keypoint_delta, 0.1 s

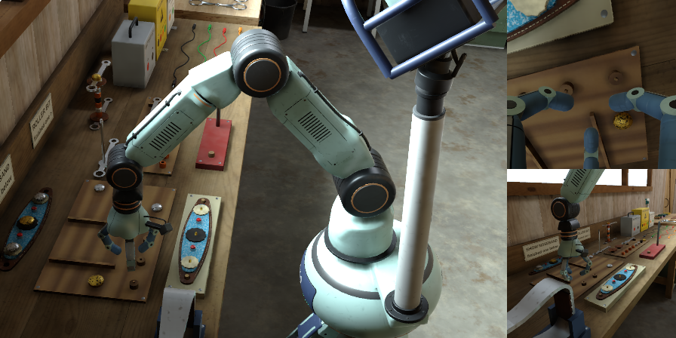R -196 1039 1069, 1 100 0, -75 1 -66, 45, tips 0 -30 133, 26 15 133, -27 15 133. Base. Camera 1090, 5 59 81, 100 -8 0

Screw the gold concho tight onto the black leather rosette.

R455504478506501497492499501t500500500i500500500m501500500 B500500500
